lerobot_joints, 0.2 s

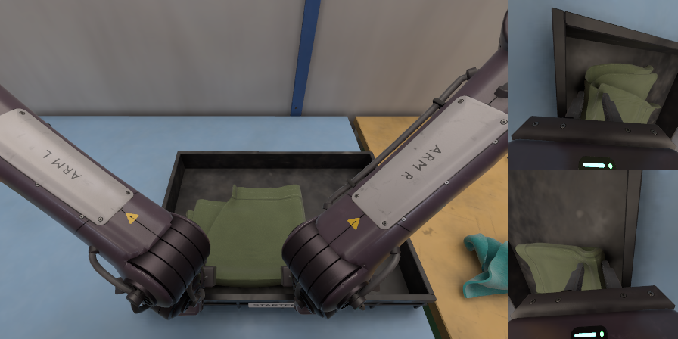R joints 118 10 -128 142 -60 -25 123, 316 -92 40, 38 1 -93, -93 -1 -38, 34. L joints 113 18 -127 144 -66 -28 120, 314 113 41, 37 0 -93, 93 1 37, 34. Torso joints 690. Base. Head 0 49. Camera 133 0 578, 66 0 -75, 0 -100 0
{"right_j1.pos": 117.8, "right_j2.pos": 9.6, "right_j3.pos": -128.4, "right_j4.pos": 142.0, "right_j5.pos": -60.1, "right_j6.pos": -25.0, "right_j7.pos": 122.9, "right_grip.pos": 31, "left_j1.pos": 112.8, "left_j2.pos": 18.2, "left_j3.pos": -126.5, "left_j4.pos": 143.9, "left_j5.pos": -66.2, "left_j6.pos": -28.1, "left_j7.pos": 120.0, "left_grip.pos": 31, "t1.pos": 689.8, "forward.pos": 0.0, "left.pos": 0.0, "turn_left.pos": 0.0, "pan.pos": 0.0, "tilt.pos": 48.8}

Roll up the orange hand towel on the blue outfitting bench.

{"right_j1.pos": 118.6, "right_j2.pos": 11.1, "right_j3.pos": -127.7, "right_j4.pos": 142.3, "right_j5.pos": -59.6, "right_j6.pos": -22.9, "right_j7.pos": 121.6, "right_grip.pos": 31, "left_j1.pos": 113.4, "left_j2.pos": 19.5, "left_j3.pos": -126.0, "left_j4.pos": 144.0, "left_j5.pos": -65.7, "left_j6.pos": -26.1, "left_j7.pos": 118.5, "left_grip.pos": 31, "t1.pos": 689.8, "forward.pos": 0.0, "left.pos": 0.1, "turn_left.pos": 0.0, "pan.pos": 0.1, "tilt.pos": 48.8}
